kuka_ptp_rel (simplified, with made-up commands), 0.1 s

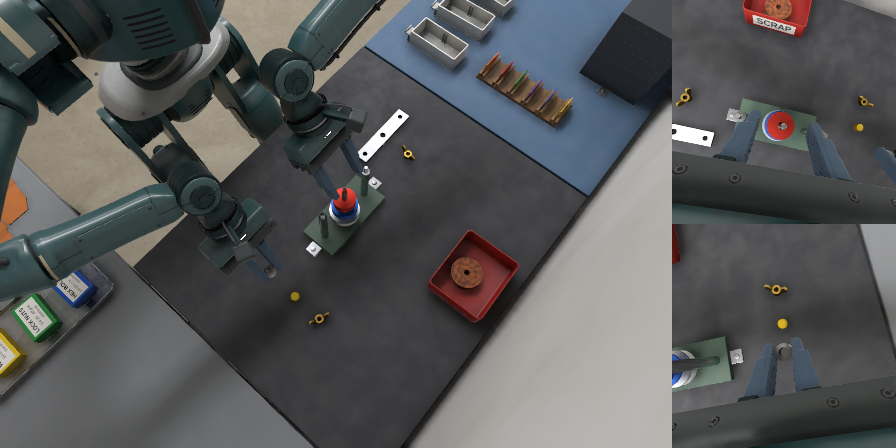R joints 84 55 -101 128 -132 74 82, 443 -195 93, 49 0 -87, -1 -100 -1, 18. L joints 105 13 -108 111 -112 75 104, 452 -7 155, 50 -1 -87, 2 -100 2, 53. Torso joints 429. Base. Camera 677 -271 864, -24 26 -94, 76 65 -2

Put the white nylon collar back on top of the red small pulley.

R: PTP_REL {A1 1.49, A2 -3.79, A3 1.96, A4 -0.60, A5 2.75, A6 2.96, A7 1.64}
R: GRIP(8.7)
L: PTP_REL {A1 0.02, A2 3.12, A3 1.00, A4 1.43, A5 2.42, A6 0.55, A7 4.73}
L: GRIP(48.8)
